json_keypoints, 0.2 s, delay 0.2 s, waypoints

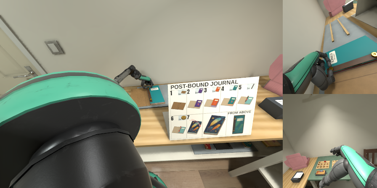R 379 -427 568, 67 43 -60, 67 -71 24, 96, tips 15 -12 123, 21 106 124, 4 106 125, -13 107 122, -28 104 102. L 450 615 28, 4 -15 -99, -96 27 -8, 3, tips 19 -34 106, 22 -58 108, 7 -45 65, -10 -42 58, -22 -41 53. Base. Head 58 38. Camera 88 73 533, 36 67 -65, 84 -53 -8
{"right": {"points": [298.5, -479.0, 640.2, 340.6, -386.0, 554.5, 418.1, -467.8, 582.3], "thumb": [14.9, -12.0, 123.1], "index": [21.1, 105.6, 124.2], "middle": [3.9, 106.3, 125.3], "ring": [-12.5, 106.7, 121.6], "little": [-28.1, 104.4, 102.2]}, "left": {"points": [445.4, 633.9, 146.3, 439.4, 618.4, 27.0, 461.1, 612.5, 28.8], "thumb": [18.7, -33.6, 106.1], "index": [22.3, -57.7, 107.8], "middle": [6.7, -44.6, 65.3], "ring": [-10.3, -42.1, 57.9], "little": [-21.8, -41.2, 52.6]}, "base": [0.0, 0.0, 0.000], "head": [1.011, 0.663]}

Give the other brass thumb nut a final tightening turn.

{"right": {"points": [299.1, -478.5, 640.9, 341.7, -385.8, 555.1, 418.7, -467.8, 583.1]}, "left": {"points": [446.6, 633.7, 143.0, 440.3, 618.3, 23.7, 458.9, 610.9, 25.4], "thumb": [18.7, -48.6, 97.1], "index": [21.3, -42.7, 98.8], "middle": [6.7, -44.6, 63.9], "ring": [-9.8, -42.5, 56.4], "little": [-21.6, -41.5, 52.3]}, "base": [-0.6, 0.2, 0.000], "head": [1.009, 0.662]}
